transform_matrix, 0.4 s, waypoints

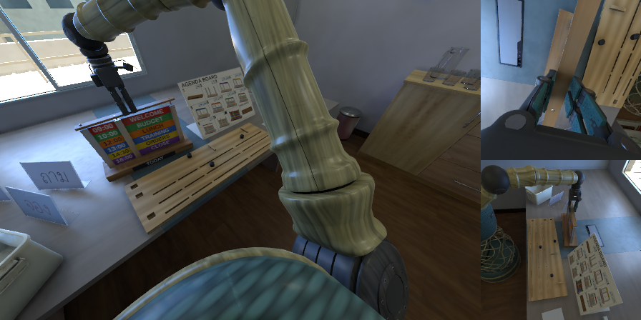R 852 -46 260, 0 -5 -100, -100 -2 0, 27. Camera 116 -49 545, 58 -43 -69, -59 -81 0
matrix: 0.020 -1.000 0.000 0.852 -0.999 -0.020 -0.046 -0.046 0.046 0.001 -0.999 0.260; gripper: 0.027

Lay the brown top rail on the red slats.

matrix: 0.020 -1.000 0.003 0.852 -0.999 -0.020 -0.027 -0.047 0.027 -0.003 -1.000 0.255; gripper: 0.000
